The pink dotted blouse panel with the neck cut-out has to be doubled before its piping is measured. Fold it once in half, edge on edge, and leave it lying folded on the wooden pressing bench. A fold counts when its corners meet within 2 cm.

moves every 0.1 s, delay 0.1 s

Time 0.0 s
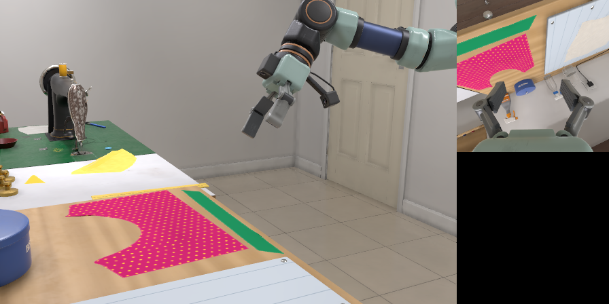C513 R513541462457577453534465413096e614506489

hold
B501497504
B504489513
B508478526
B511468539
B515459550
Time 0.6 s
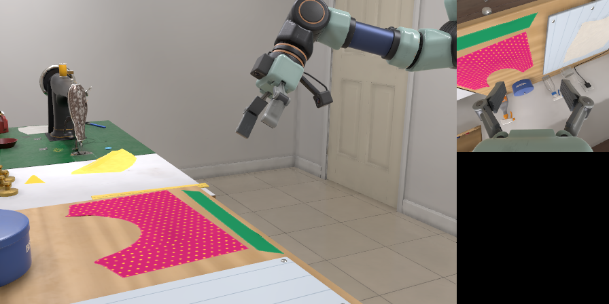C513 R509541462460577450540465415096e608506496

B519451560
B521446567
B523442572
B524439575
B525439576
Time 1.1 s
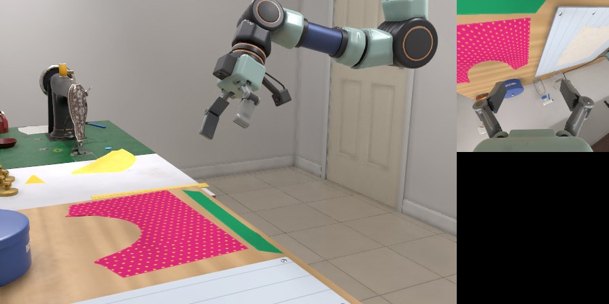C513 R494541459474577442560466428096e581506517

B524442573
B521447566
B518452560
B516458552
B512468540
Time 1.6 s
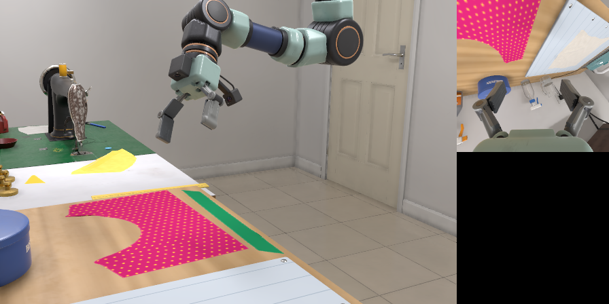C513 R481541453488577437575466444096e555506529

B509476529
B504487516
hold
hold
hold
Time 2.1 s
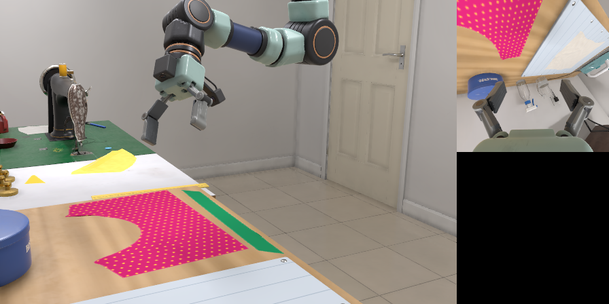C513 R478541450493577436579465450096e543506532

hold
hold
R500501499502494506460
R499503499504488513460
R498504498506483519460
R498505498507478524460
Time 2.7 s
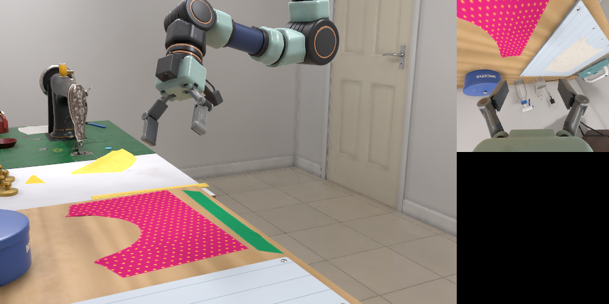C513 R478541450492578438586474456084e543506532

R498505497509474527460
R498505496512471529500
R497504495513470529500
R497504495514469529500
R498505494515469528500
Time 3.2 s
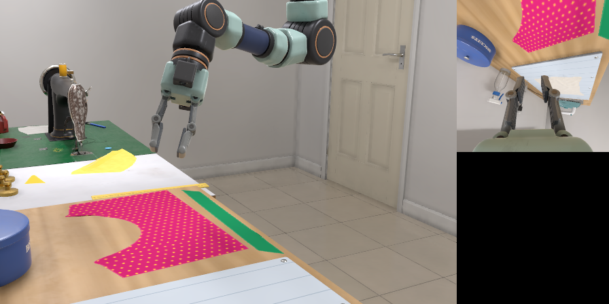C513 R476544448480582446596527505031e542506534

R498505493516469527500
R498506492517469526500
R498507491518468526500
R498507490519469524500
R499508490520469524500
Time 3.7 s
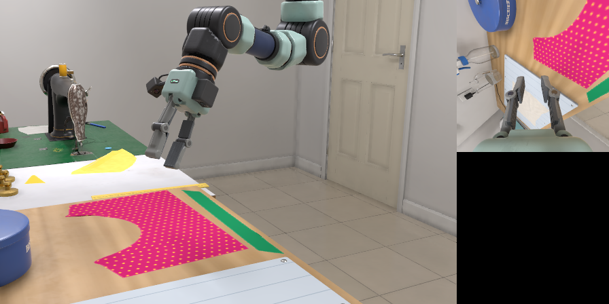C513 R475548444466583455550556566031e538506532

R499511489521469523500
R499514488523469522500
R496519484523470521500
R494527483523470520500
R490536482520476516500
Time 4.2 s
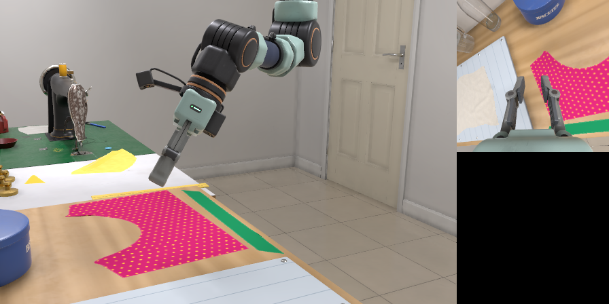C513 R473557436452581467473522594031e533507524

R487542482515483511500
R485539485508491505500
R486534490502497501500
R489525494
R492518496
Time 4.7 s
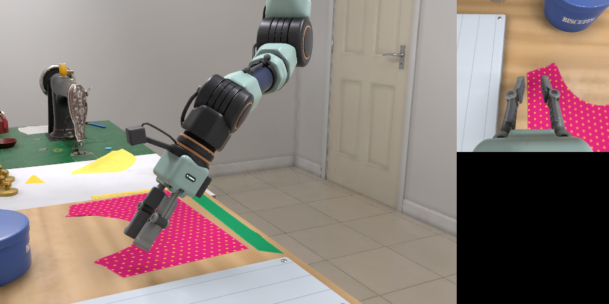C513 R467575428447580471451499587031e527506512

R496510498
R499503500
hold
hold
hold
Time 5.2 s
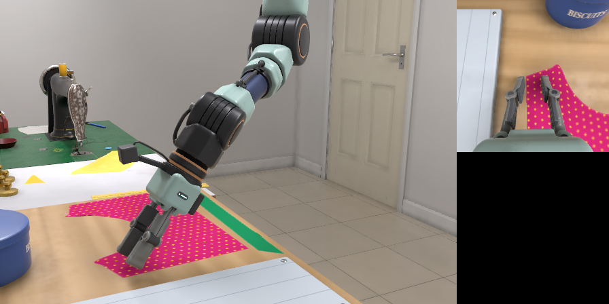C513 R465580427447580470451500587031e526505508

R500502499
R500504499
R500505499
R500505500
R500505500
R500505500
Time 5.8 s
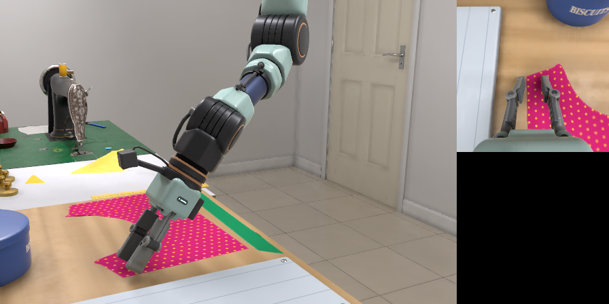C513 R465582427447580470451500587031e525505507

R500504500
R500500500
R501500501
hold
R500500500
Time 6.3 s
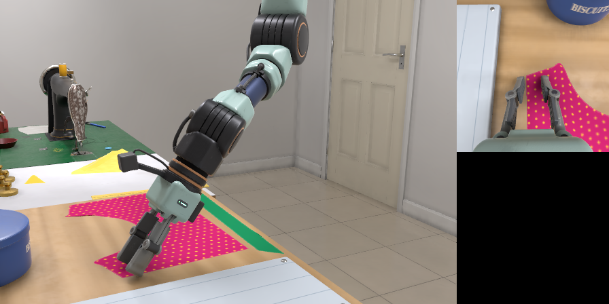C513 R465583426447580470451500587031e525505507

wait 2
R500501500
R500502501500500500490
R499502503
R498502505500500500481
R498502505
R498502505500500500492
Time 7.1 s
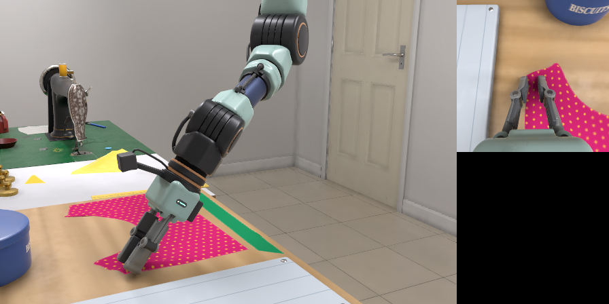C513 R464583427447580471451500587015e525505507

R498502506500500500495
R498502506
hold
R499502502
hold
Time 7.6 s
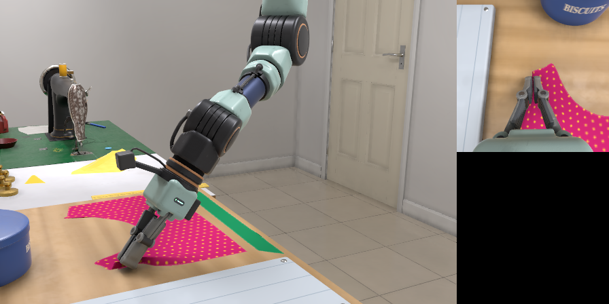C513 R463583430447579470451500587002e525505509

hold
R499492504
R497481506500500499500
R495471508
R493464511
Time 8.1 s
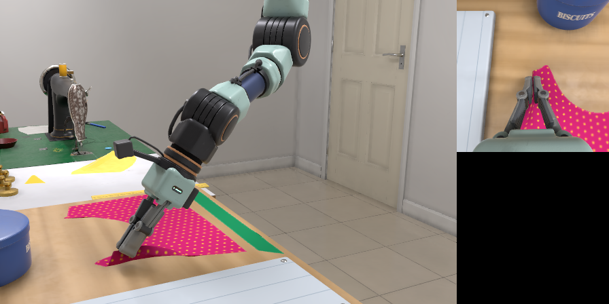C513 R462578432448580470451500587002e526506512

R489461518499501499500
R485461524498501498500
R481463531497500498500
R480470535495500498500
R478475539491501496500
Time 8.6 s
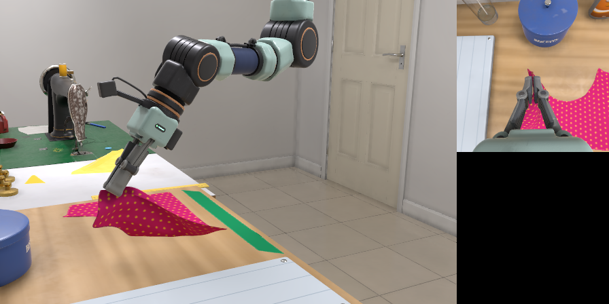C513 R455557444451580467451506587002e531507522

R476481541489501494500
R475488542488500493500
R474493543487500493500
R475501544488501494500
R475508544488501494500
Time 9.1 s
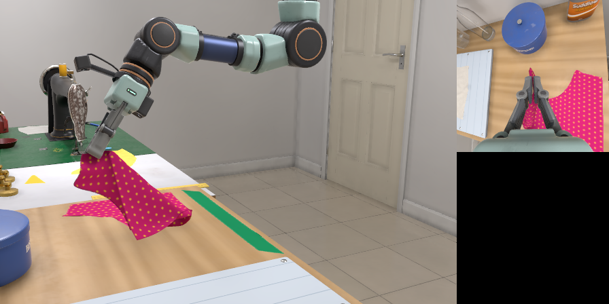C513 R441550467461577450454531583002e535507526

R476515541488500494500
R477521539489500495500
R481528534492501495500
R485531528494501496500
R488529521495500497500
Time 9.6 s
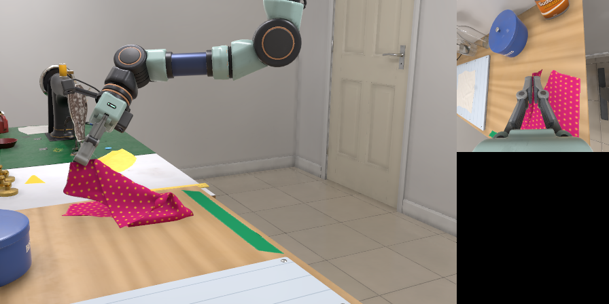C513 R428563490469568433459553574002e521506526

R491526517497500498500
R494520512498501498500
R496514508
R498508504
hold
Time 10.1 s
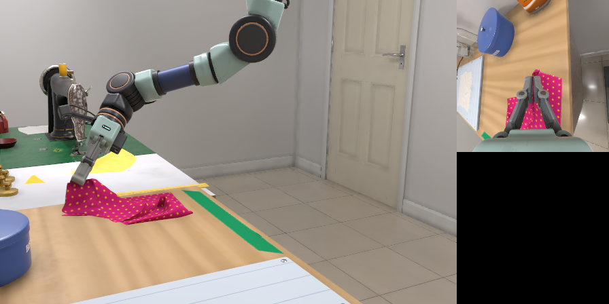C513 R425573495470565430460558571002e513504528

hold
hold
hold
R498506503500502500500
R496511506500504500500
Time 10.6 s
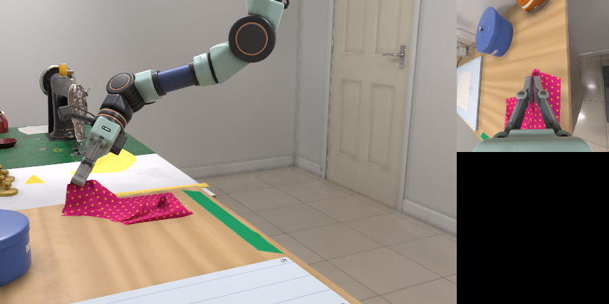C513 R425573496470566431461557572002e513504528

R496513508500506500500
R496514508500506500500
R497513506501505500500
R496509505501504501513
hold
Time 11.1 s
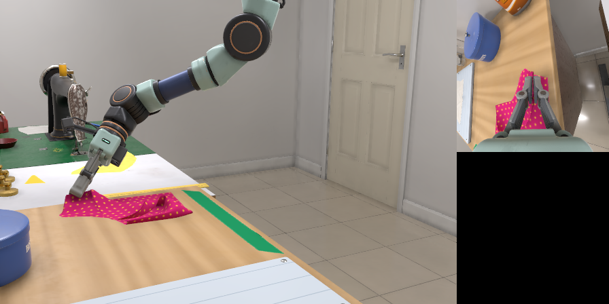C513 R423580499463566434468557575002e510504528

R500501501
R500500500500500500500
hold
R500500500
hold
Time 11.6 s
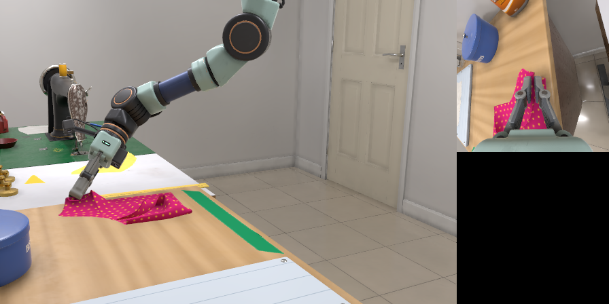C513 R423581500462566435468557576011e510504529

hold
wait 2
R496499509
R493495517500500500519
R492484518502500501500
R496474510505499502500
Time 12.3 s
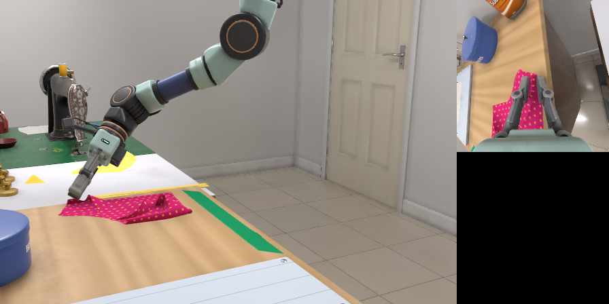C513 R421580504462566435468557576017e508503530

R505468493509497505500
R513468476512496508500
R523478464514495508500
R528487461515495508500
R532498460514495508500
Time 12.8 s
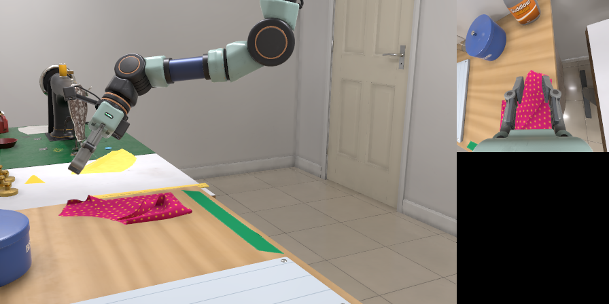C513 R425565498459573446459538583034e524506526

R532508462513495507500
R530514465512495506500
R527518469511495506500
R523519475509496505500
R519517480507497503500
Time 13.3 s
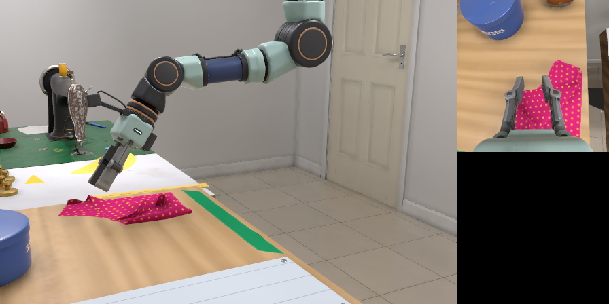C513 R442570478453579462448510585034e539507527

R514514485506497502500
R510510489504498501500
R505505495
hold
hold
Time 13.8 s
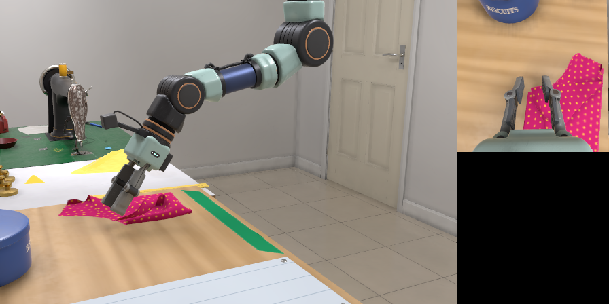C513 R449576471451581467445500583034e539507529

R500501500
R500503500
R499504501501501500500
R499505501501502499500
R499506501500502499500
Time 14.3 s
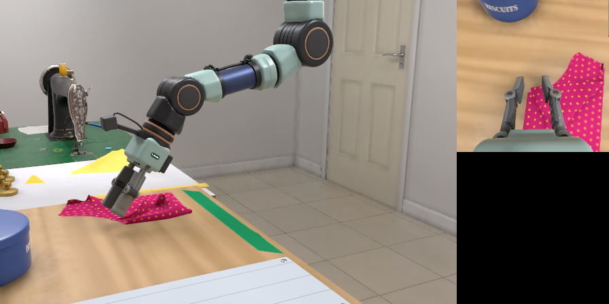C513 R449578471451581468446500584034e538507528

R499506501500502499500
R500505502501502499500
R500505501501502499500
R500506502501502499500
R499506501501502500500
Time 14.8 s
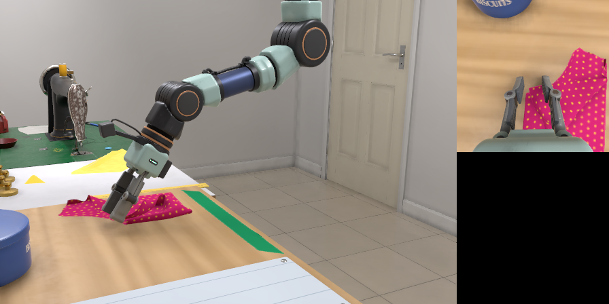C513 R448580472451582471449500586034e537507528

R500505501
R500504500
R500504500
R500504499
R500500500
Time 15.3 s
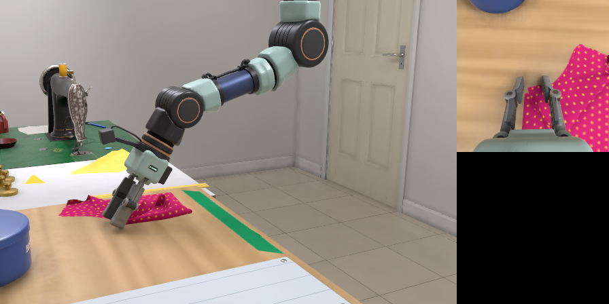C513 R448583472451582472450499587034e536507527

hold
hold
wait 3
R500501500
R500502500500500499489
R499502502
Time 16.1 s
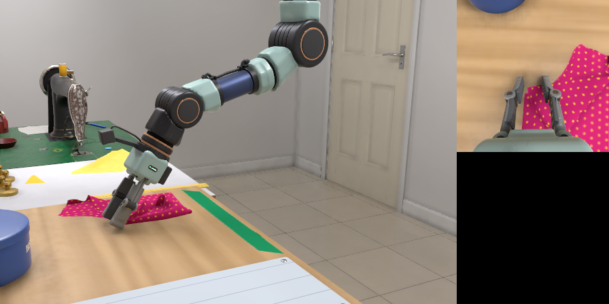C513 R448583472451582472450499587034e536507527

R498502505500500500479
R498503506
R498503506499500500493
R497503507500500499494
R498502506
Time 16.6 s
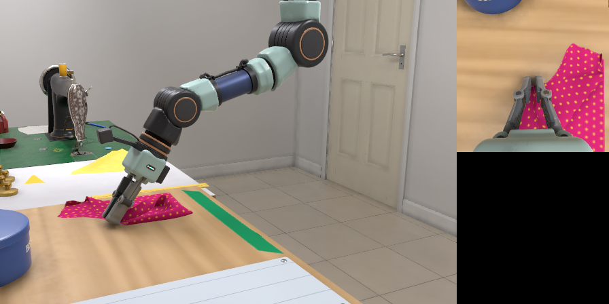C513 R447583474451582472450500587007e536507527

R499502504
hold
hold
hold
R500500501
R500492500
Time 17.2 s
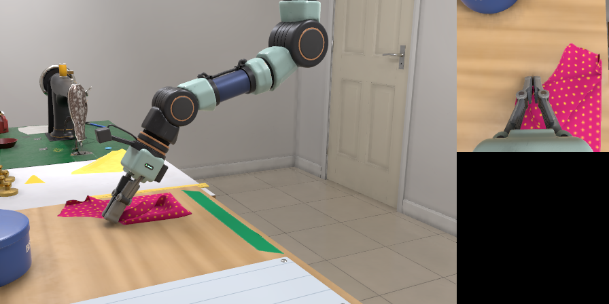C513 R446583475451583472450500587003e536507527

R500481499500501500495
R500470502499502500500
R501466507499505500500
R501469512497510499500
R501476515496515499500
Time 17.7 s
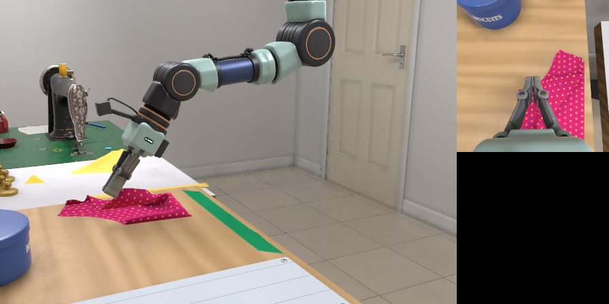C513 R446570477450583474455501589001e540507529

R502481518496518499500
R503486518495518500500
R502491518495518501500
R503494517495518500500
R503496515494517501500
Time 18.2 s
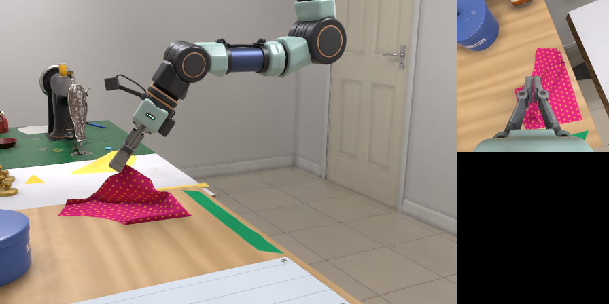C513 R448561488443581484489512599001e547505533

R504498516494517501500
R505500516494517501500
R505501515494517502500
R507502516494517503500
R507503516494517503500
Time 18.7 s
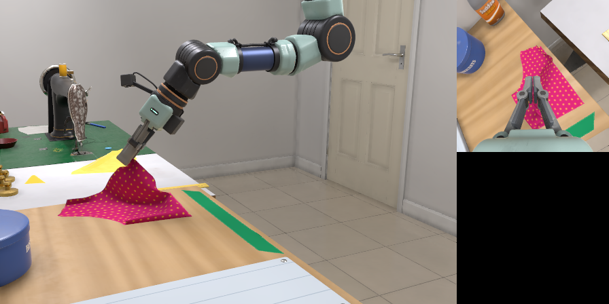C513 R450561495438578493518523596001e552504535

R507506516493517503500
R507508515493516504500
R508509515493516504500
R507510515492516504500
R506512514492516505500
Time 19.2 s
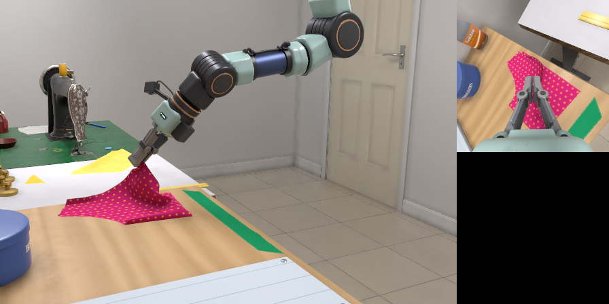C513 R454565504433574503544537582001e557503539

R505513513493516505500
R505514513492515506500
R505515512492514506500
R506518514493513505500
R506519516494510504500
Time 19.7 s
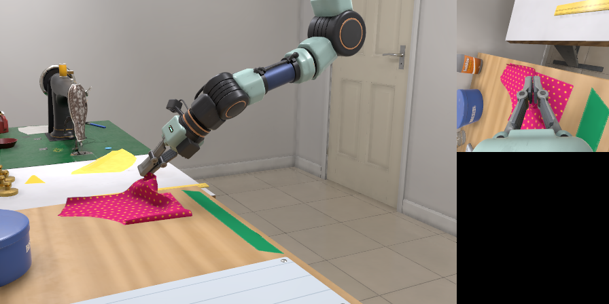C513 R457573511427568512560553560001e559502541

R509518518496506502500
R511516517
R509512512
R506508508
R503504504
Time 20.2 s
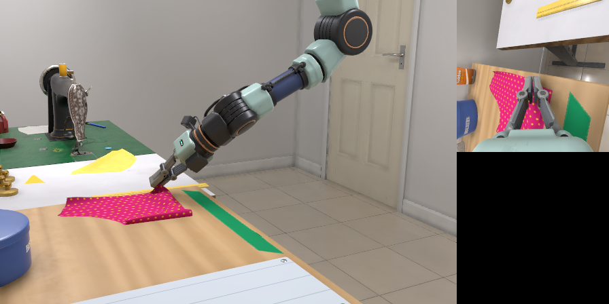C513 R461581519427566514562558553001e562501539

hold
hold
R502498500
R504497500501500500500
R504498500
hold
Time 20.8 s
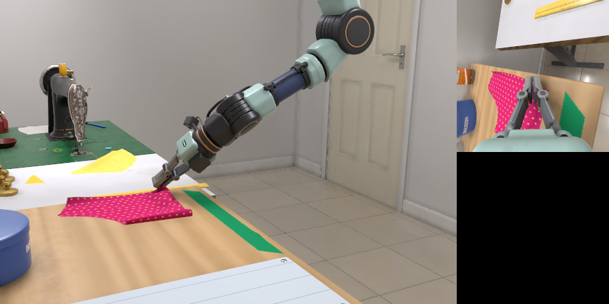C513 R462581520427566515562557553001e563501539

hold
R499500500500500500514
hold
hold
hold
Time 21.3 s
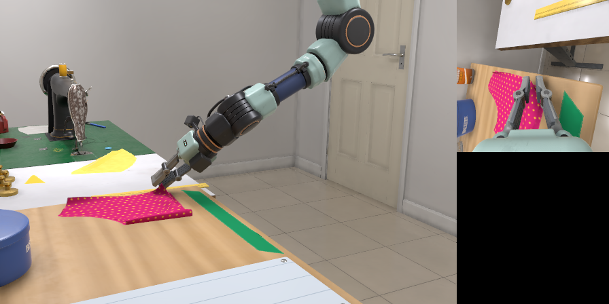C513 R463581520427566515562557554015e563501540

R502500501
R508498506
R515495511499500500533
R519486515500498499500
R520475516502496498500
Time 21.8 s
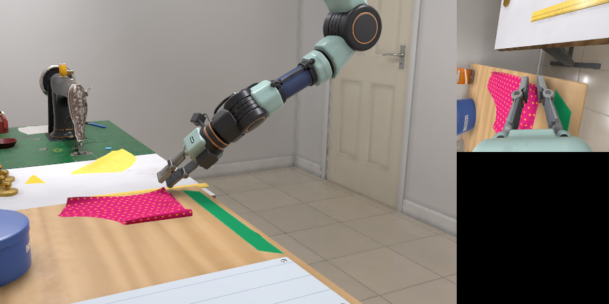C513 R467579524427567514562557553018e567499540

R518467513505492497500
R515464510508488496500
R511466507509486496500
R509470505509485496500
R507474504509484496500
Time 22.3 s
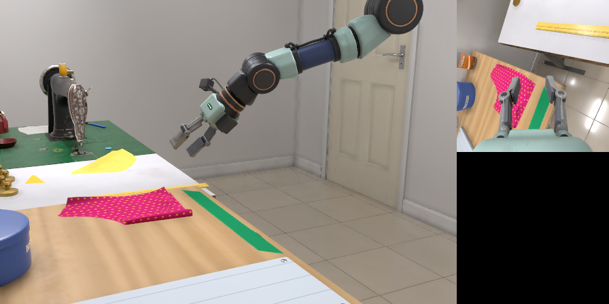C513 R476561529430571508554545571048e585490530

R506477502509484496500
R505479501508485497500
R505483502507486497500
R503486501506487498500
R502488500505489498500
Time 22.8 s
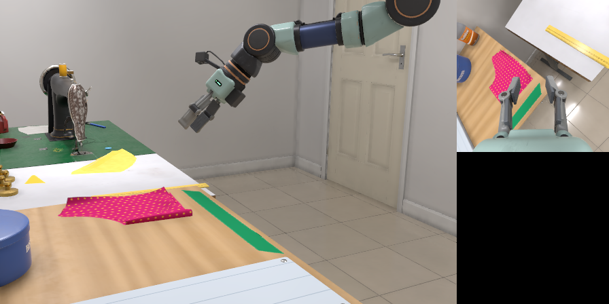C513 R479550530434575500534530589048e588486508

R502492500504492498500
R502495501503494499500
R501497501
hold
hold
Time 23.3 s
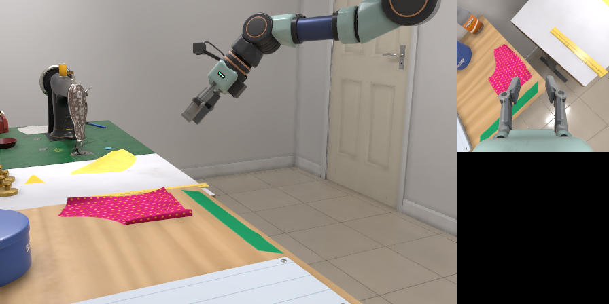C513 R480546531435576496524525594048e585486500

hold
hold
hold
hold
hold
